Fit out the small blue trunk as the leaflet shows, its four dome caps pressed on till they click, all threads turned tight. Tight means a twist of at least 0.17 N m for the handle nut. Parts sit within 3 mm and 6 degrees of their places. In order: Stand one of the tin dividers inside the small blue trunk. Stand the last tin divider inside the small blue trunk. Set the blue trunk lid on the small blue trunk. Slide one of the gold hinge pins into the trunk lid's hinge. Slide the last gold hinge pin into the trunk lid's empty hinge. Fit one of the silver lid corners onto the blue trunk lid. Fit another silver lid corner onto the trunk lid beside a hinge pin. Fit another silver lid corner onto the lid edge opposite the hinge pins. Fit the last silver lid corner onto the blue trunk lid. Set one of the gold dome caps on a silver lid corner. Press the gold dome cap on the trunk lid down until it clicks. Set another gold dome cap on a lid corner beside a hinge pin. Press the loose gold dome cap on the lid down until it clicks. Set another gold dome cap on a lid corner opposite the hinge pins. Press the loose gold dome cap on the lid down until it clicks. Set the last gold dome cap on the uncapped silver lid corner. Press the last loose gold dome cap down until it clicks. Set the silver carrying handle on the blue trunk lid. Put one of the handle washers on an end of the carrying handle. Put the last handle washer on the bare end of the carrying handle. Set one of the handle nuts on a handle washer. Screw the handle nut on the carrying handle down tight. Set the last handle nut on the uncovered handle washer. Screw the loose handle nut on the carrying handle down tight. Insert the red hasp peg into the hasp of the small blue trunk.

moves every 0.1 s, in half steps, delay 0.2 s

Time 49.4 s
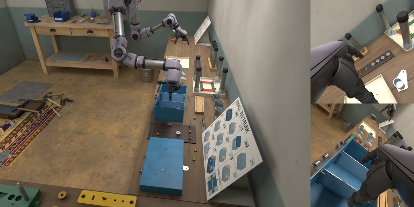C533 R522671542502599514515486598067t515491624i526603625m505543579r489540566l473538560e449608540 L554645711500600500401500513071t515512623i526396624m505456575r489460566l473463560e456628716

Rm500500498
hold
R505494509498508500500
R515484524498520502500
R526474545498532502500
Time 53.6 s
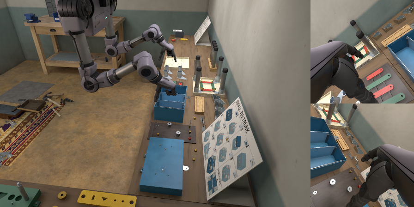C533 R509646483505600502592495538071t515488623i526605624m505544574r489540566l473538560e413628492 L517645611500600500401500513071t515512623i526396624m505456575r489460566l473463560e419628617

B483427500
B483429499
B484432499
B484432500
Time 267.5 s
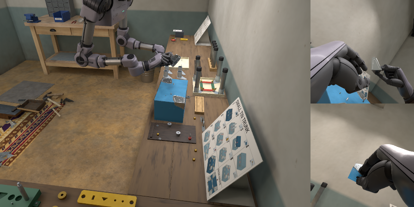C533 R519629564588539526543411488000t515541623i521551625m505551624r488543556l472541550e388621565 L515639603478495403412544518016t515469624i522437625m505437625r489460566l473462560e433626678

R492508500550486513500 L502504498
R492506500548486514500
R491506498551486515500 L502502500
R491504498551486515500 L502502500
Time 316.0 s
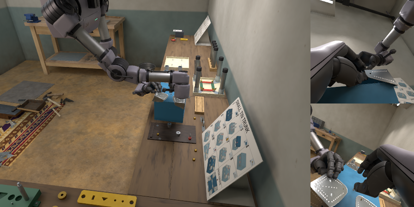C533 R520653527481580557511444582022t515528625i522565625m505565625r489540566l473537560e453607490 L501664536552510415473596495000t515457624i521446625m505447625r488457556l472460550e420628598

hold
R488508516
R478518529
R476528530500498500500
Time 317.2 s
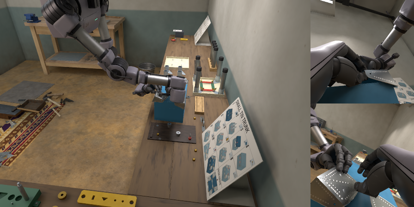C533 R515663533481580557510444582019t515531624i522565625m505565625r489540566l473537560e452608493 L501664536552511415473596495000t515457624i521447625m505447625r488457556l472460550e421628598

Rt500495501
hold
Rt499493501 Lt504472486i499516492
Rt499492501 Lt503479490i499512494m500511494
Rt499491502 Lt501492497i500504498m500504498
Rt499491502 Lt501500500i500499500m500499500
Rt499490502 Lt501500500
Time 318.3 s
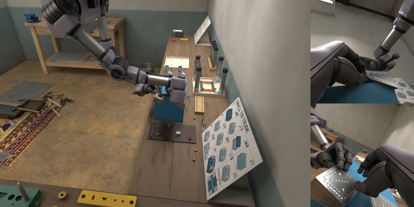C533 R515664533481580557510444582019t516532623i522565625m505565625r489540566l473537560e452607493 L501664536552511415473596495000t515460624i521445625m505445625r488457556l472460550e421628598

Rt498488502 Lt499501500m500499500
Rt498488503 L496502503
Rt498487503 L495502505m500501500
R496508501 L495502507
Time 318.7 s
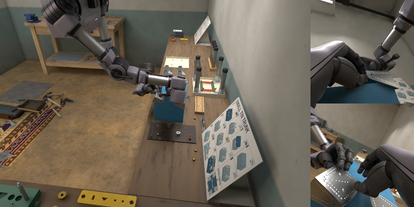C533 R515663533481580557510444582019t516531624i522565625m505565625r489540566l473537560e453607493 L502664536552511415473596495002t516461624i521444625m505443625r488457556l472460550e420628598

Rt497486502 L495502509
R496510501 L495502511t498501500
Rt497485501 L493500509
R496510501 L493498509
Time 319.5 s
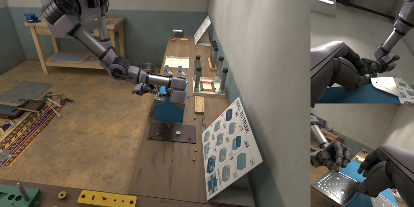C533 R515664533481580557510444582021t516530624i522565625m505565625r489540566l473537560e453607493 L499665539552511415473596495005t513464624i521444625m505444625r488457556l472460550e418628601

R497472496t496486502 L488500518t501501500i500499500r500501505l500501504
R508460485 L491500511t501502501i500499501r500503506l501502507
R521456475t501505499 Lr500502506l500502506
R525462472t503511498 Lm500499500r500501505l500501504
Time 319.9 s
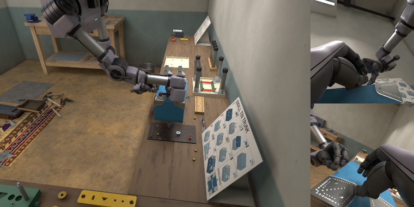C533 R515660533481580557510444582034t512516626i522565625m505565625r489540566l473537560e451609493 L497664543552511415473596495003t514462624i521444625m505443625r488458559l473461553e415628603

R517474477500500500500t503512498 Lt500501500l500500502
R509488489 Lr500500502l500500502
Li500499500
R500500500 Lr500500501
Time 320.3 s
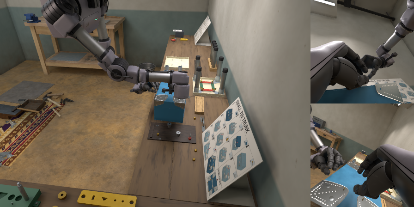C533 R519653527481580557510444582024t515527624i522565625m505565625r489540566l473537560e453606490 L497664543552511415473596495006t515464624i521443626m505443625r489460565l473462558e415628603

hold
hold
R500496500
R500490500
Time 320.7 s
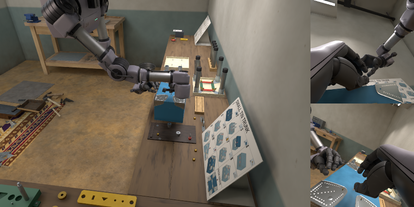C533 R520653527481580557510444582022t515528624i522565625m505565625r489540566l473537560e454606490 L497664543552511415473596495007t515464624i521442626m505442625r489460566l473462560e415628603

R500488500
R500490500
R500494500
hold
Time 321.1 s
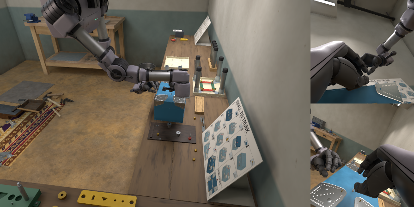C533 R520651527481580557510444582022t515528624i522565625m505565625r489540566l473537560e453607490 L497664543552511415473596495007t515464624i521442626m505442625r489460566l473462560e415628603

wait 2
Rt500496501i501506501m500496498
Rt500484503i502519503m500484486
Rt500471501i503531501m500478467
Rt500467498i503530498m500483460
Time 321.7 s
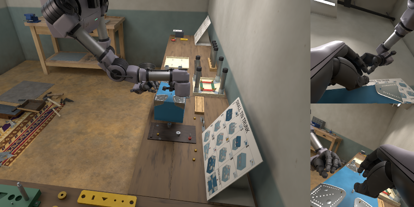C533 R520650527481580557510444582028t515523626i523573627m505559621r489540566l473537560e453607490 L497664543552511415473596495007t515464624i521442626m505442625r489460566l473462560e415628603

Rt500475496i502520496m500496470
Rt500486497i501510498m500500485
Rm500499494
Rm500500495
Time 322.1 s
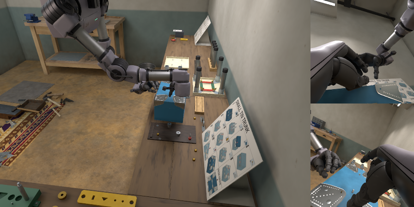C533 R520650527481580557510444582069t515490623i526604625m505544579r489540566l473537560e453607490 L497664543552511415473596495007t515464624i521442626m505442625r489460566l473462560e415628603

hold
hold
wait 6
R496504482498512502500t500505501i499496501 L492482513
R493510461495524507500t500509501i499492501 L486462530502498502500
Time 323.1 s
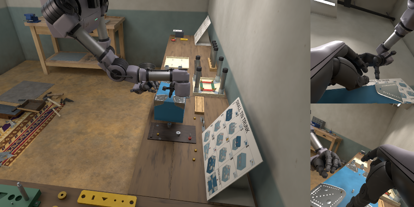C533 R520650527481580557510444582072t515488623i526605624m505544574r489540566l473537560e453607490 L497664543552511415473596495007t515464624i521442626m505442625r489460566l473462560e415628603

R484520442493536511500t500512501i499490501 L489454552510494511500
R484522429492546513500t500511500i499490500 L505450570517488522500
R484520424492548513500t500511495i499490497 L517450578524484531500
R484520424492546513500t500511490i499490493 L523454578527480535500
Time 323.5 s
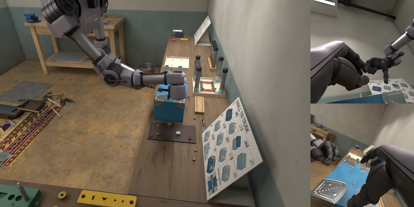C533 R518653517488582556531449580056t515499624i525595626m505544574r489540566l473537560e439616483 L496657551553518417467594499007t515464624i521442626m505442625r489460566l473462560e399627614

R488516441493538511500t500510486i499490488 L523464564522482529500
R492512459495528507500t500510489i499491487 L518476546517486520500
R493510465497524505500t500510494i499491492 L517480538514488516500
R493510465497522506500t500510497i499491496 L515482536514488516500
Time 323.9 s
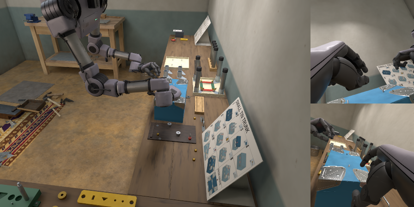C533 R515657503498584554559457569034t515513612i524580616m505544574r489540566l473537560e425622476 L500649567555544429446584511007t515464624i521442626m505442625r489460566l473462560e389621628

R493510465497522506500t500507499i499490499 L515482536514488516500
R493510465497520505500i499494500 L517480536514488516500
R491510465495520507500t500501500i499496500 L517482536514490516500
R493508467495522507500 L517482536515488518500
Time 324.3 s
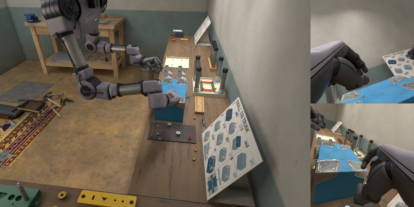C533 R514659495503585552571462559017t515524608i523569610m505544574r489540566l473537560e418623472 L503645575553558438436575515007t515464624i521442626m505442625r489460566l473462560e385620626

R493510465495524507500t500501500 L520482542517488520500
R491514449493532509500t500498500i500499499 L523476553522484525500
R487518437493540511500t501501499i500496498m500500499r500500499l500500499 L529470567526482531500
R486520427492546513500t500501500i500500501m500500501r500501500l500501500 L527472563524482529500
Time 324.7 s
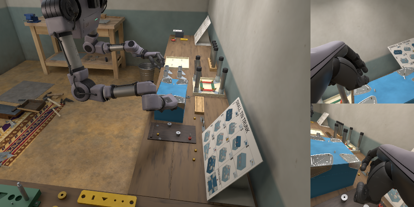C533 R513661487507588547582468547015t515525608i523566610m505544574r489540566l473537560e411624469 L506641584548571449425563517007t515464624i521442626m505442625r489460566l473462560e386621623

R486522425490550514500t500502500i500499500m500500499r500500499l500500499 L523478549519484524500
R486522423490550514500i500502501m500500501r500500501l500500501 L514490530512490515500
R486522423490548514500
R486522425490548514500
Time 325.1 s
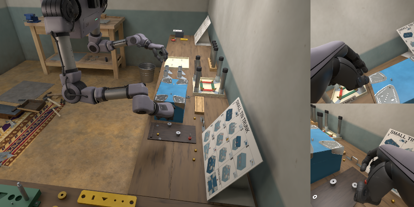C533 R510666470513591538596479516013t516526608i522565609m505544574r489540566l473538559e401624466 L511636596538586466412545517007t515464624i521442626m505442625r489460566l473462560e393622629

R486522425490550514500
R490518439491540511500
R494514454493530509500
R497506476495516505500
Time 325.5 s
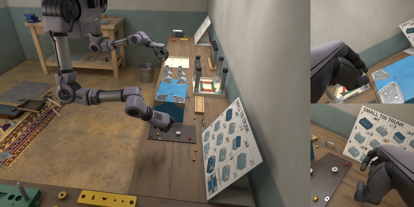C533 R507670454516595527598489483013t516526608i523566610m505543575r489540566l473538560e398624466 L511636597537587467412544516007t515464624i521442626m505442625r489460566l473462560e393622628

R499504494
hold
hold
hold
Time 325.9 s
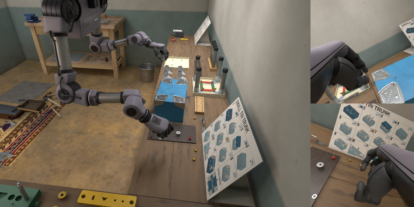C533 R507672449515596523596491473013t516526608i523566610m505543575r489540567l473538560e398625467 L511636597537587467412544516007t515464624i521442626m505442625r489460566l473462560e393622628

R500500500 B504505500
B512513500
B521522500
B529530500
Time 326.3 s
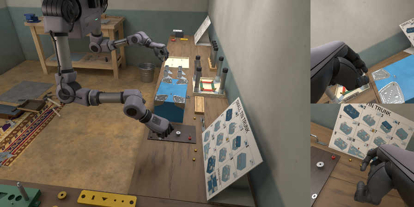C533 R508672451515596523596491473013t516526608i523566610m505543575r489540567l473538560e400625469 L513636599537587467412544516007t515464624i521442626m505442625r489460566l473462560e396622630

L502498502 B535537500
B540543500
B542545500
B544547500
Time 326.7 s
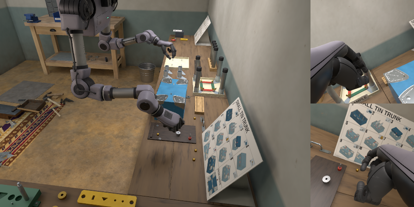C533 R525672465515596523596491473013t516526608i523566610m505543575r489540567l473538560e416625482 L530636612538587467412544516007t515464624i521442626m505442625r489460566l473462560e412622644

B542545500
B539542500
B534536500
B527529500
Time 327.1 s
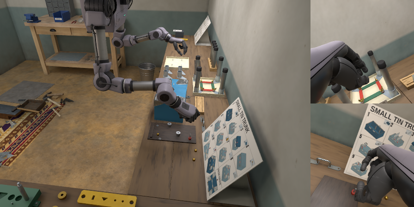C533 R547672482515596523596491473013t516526608i523566610m505543575r489540567l473538560e438625499 L551636630538587467412544516007t515464624i521442626m505442625r489460566l473462560e433622661

B520521500
B512512500
hold
hold
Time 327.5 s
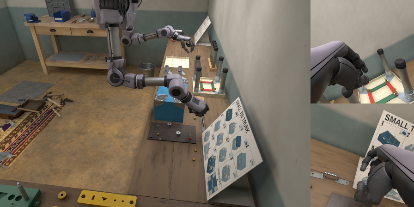C533 R557672491515596523596491473013t516526608i523566610m505543575r489540567l473538560e448625508 L562636639537587467412544516007t515464624i521442626m505442625r489460566l473462560e444622670

hold
hold
hold
hold
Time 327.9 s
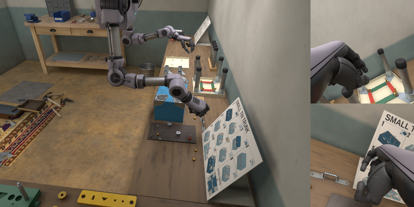C533 R557672490515596523596491473013t516526608i523566610m505543575r489540567l473538560e448625508 L561636638537587467412544516007t515464624i521442626m505442625r489460566l473462560e443622669

R498492482498512502500
R495488462495524507500
R490502445493534511500
R491520433492544513500
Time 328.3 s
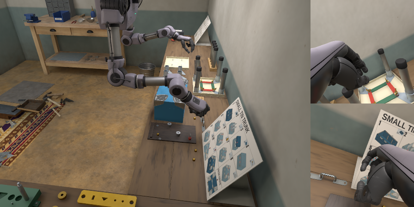C533 R556670486515597520593493465013t516526608i523566610m505543575r489540567l473538560e448625507 L561636638537587467412544516007t515464624i521442626m505442625r489460566l473462560e444622669

R490538425490548514500
R489550423490548514500
R490558425490548514500
R492560426490548514500
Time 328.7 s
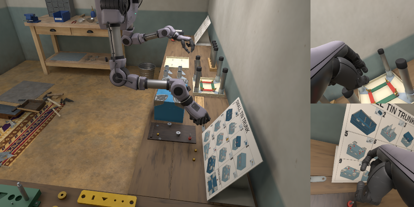C533 R554678470510599510577499436013t516526608i523566610m505543575r489540567l473538560e453624507 L561636638537587467412544516007t515464624i521442626m505442625r489460566l473462560e444622669

R492564428490546514500
R491568433490544514500
R494566456493528509500
R498560482497512505500
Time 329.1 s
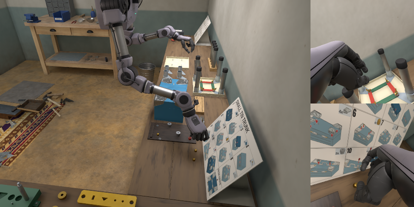C533 R552691454502600502551501414013t516526608i523566610m505544575r489540567l473538560e466622507 L561636638537587467412544516007t515464624i521442626m505442625r489460566l473462560e444622669

R497538496
R500512502498502500500
R500502500
hold
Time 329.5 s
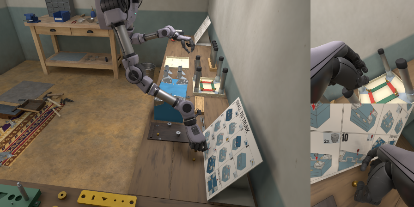C533 R551700452500600501546500411013t516526608i523566610m505544575r489540567l473538560e472621508 L561636638537587467412544516007t515464624i521442626m505442625r489460566l473462560e444622669

R498502500
R494512503
R489526506
R491532505
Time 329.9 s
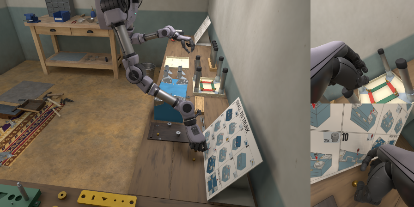C533 R551701452500600500546500411013t516526608i523566610m505544575r489540567l473538560e472621508 L561636638537587467412544516007t515464624i521442626m505442625r489460566l473462560e444622669

R496530503500502500500
R502522500
R502514500
R498508500
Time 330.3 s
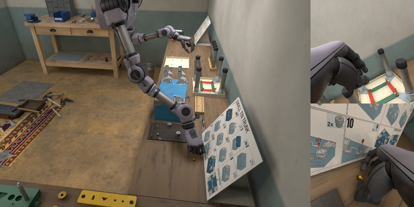C533 R550707453500600500545500411013t516526608i523566610m505544575r489540567l473538560e475620509 L561636638537587467412544516007t515464624i521442626m505442625r489460566l473462560e444622669

R498506502
hold
Rt500501501
Rt500502501i500499501
Rt500505501i500496501
hold
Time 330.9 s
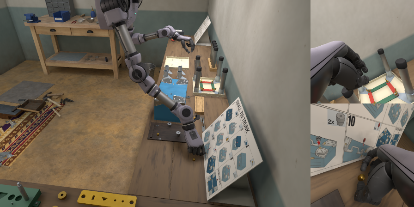C533 R550707452501600500545500411013t516527608i523565609m505544575r489540567l473538560e476619509 L561636638537587467412544516007t515464624i521442626m505442625r489460566l473462560e444622669

Ri500496500
Ri500495500
Rt500502500
Rt500502501i500496501
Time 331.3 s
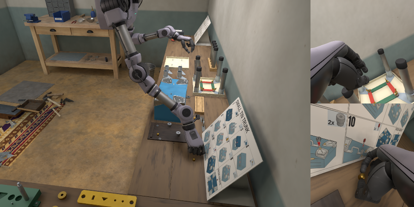C533 R550707453501600500545500411006t516531608i522560609m505544575r489540567l473538560e476619509 L561636638537587467412544516007t515464624i521442626m505442625r489460566l473462560e444622669

Rt500503501i500498501
Rt501500500i500499500m500500499r500500499l500500499
Rt501502499i500498498m500500497r500500497l500500497
Ri500497498
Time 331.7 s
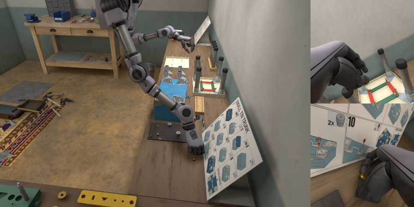C533 R550707452501600500545500411003t516532608i522557610m505544575r489540566l473538560e476619509 L562636638537587467412544516007t515464624i521442626m505442625r489460566l473462560e444622669

Rt500504499i500496499m500500497r500500497l500500497
Rm500500497r500500497l500500498
hold
Rm500500497r500500497l500500498
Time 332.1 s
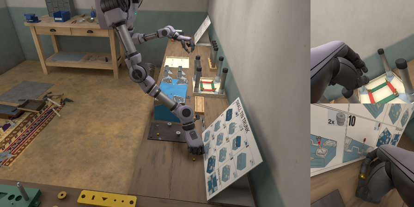C533 R550707452501600500545500411003t516533607i522556609m505544571r489540562l473538556e476619509 L562636638537587467412544516007t515464624i521442626m505442625r489460566l473462560e444622669

R496500503
R496482503m500500497r500501497l500501498
R498458502500498500500
R497434510500490500500t501504499i500496498m500500497l500501498
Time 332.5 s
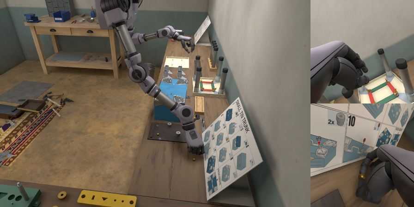C533 R550706453500600500545500411002t515533608i522557609m505544567r489540559l473538554e474620509 L561636638537587467412544516007t515464624i521442626m505442625r489460566l473462560e444622669

R494420527500478502500m500501498r500501499
R485428551500462502500
R481442567500450500500
R480448575500446500500
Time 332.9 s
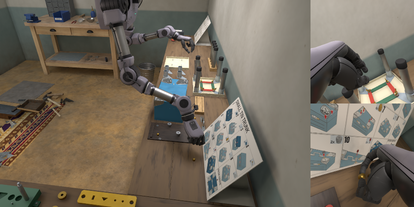C533 R548691459500600500559500419003t515533608i522556609m505544565r488542557l473539552e460624509 L561636638537587467412544516007t515464624i521442626m505442625r489460566l473462560e444622670

R482450575502444500500
R482454573502444500500
R480454575500444500500
R480458577502444502500
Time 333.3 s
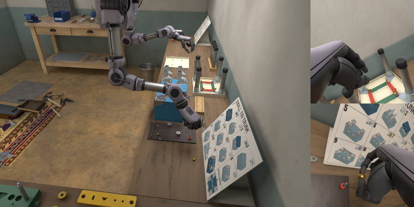C533 R544680474500600499586499449003t515533608i522556609m505545564r488542557l473539552e445626511 L561636638537587467412544516007t515464624i521442626m505442625r489460566l473462560e444622670

R482462573502444502500
R481464571502444500500
R482466575502442500500
R482470575502442502500
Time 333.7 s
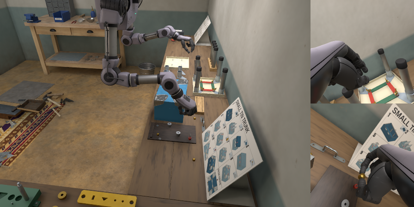C533 R539671491500600499599500489003t515533608i522556609m505545564r488542557l473539552e437625512 L561636638537587467412544516007t515464624i521442626m505442625r489460566l473462560e444622669

R482472573502444502500
R482474573502444500500
R482478573502444500500
R482480575502446502500
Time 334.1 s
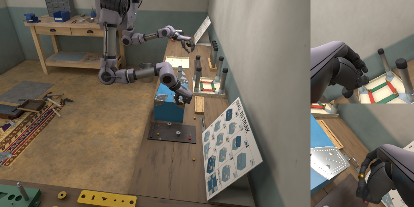C533 R535665507501600499595500531003t515533608i522556609m505545564r488542557l473539552e434626515 L561636638537587467412544516007t515464624i521442626m505442625r489460566l473462560e444622669

R482482575502444502500
R484488573502446502500
R485498565502454502500
R488520546502472502500
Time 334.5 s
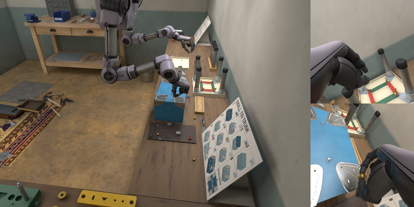C533 R531661523501600499575500566003t515533608i522556609m505545564r488542557l473539552e438627523 L561636638537587467412544516007t515464624i521442626m505442625r489460566l473462560e444622669

R493536525
R495528509
R498510502500498500500
hold
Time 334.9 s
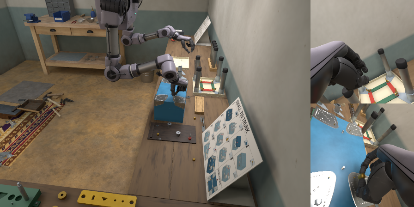C533 R529666529500600500567500575003t515533608i522556609m505545564r488542557l473539552e439628530 L561636638537587467412544516007t515464624i521442626m505442625r489460566l473462560e444622669

hold
R500506502
R501510504
R499510506
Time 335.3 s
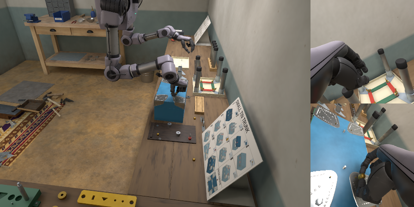C533 R529666529500600500566500575003t515533608i522556609m505545564r488542557l473539552e439628530 L561636638537587467412544516007t515464624i521442626m505442625r489460566l473462560e444622669

R499510506
R499510504
R498508502
R500508500
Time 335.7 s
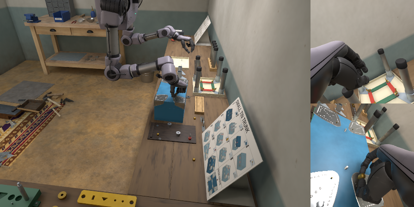C533 R529669531500600500566500575003t515533608i522556609m505545564r488542557l473539552e439628532 L561636638537587467412544516007t515464624i521442626m505442625r489460566l473462560e444622669

R500508500
hold
hold
hold
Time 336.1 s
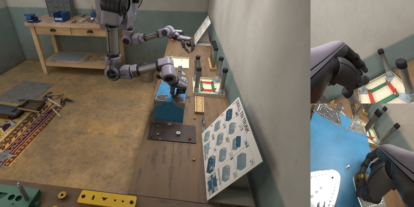C533 R529670531500600500566500575003t515533608i522556609m505545564r488542557l473539552e438628532 L561636638537587467412544516007t515464624i521442626m505442625r489460566l473462560e444622669

hold
Rt501502499i500498499
Rt500500499i500499500
Rt500499500i500501500
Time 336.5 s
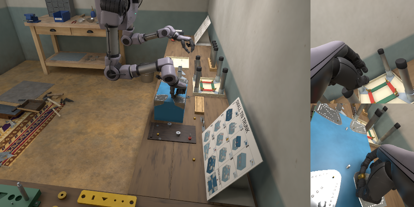C533 R529670531500600500566500575003t515533608i522556609m505545564r488542557l473539552e438628532 L561636638537587467412544516007t515464624i521442626m505442625r489460566l473462560e444622669

hold
Rt500499500i500502500
Rt500499500
Rt500495500i500504500
